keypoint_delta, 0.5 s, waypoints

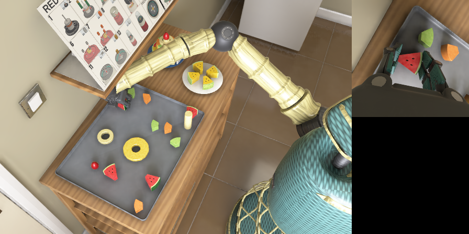R -222 1142 824, 9 91 40, 98 -1 -20, 51. Camera 2036, 1 84 54, 100 -1 0

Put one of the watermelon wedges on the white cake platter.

R506482498504500499495500501
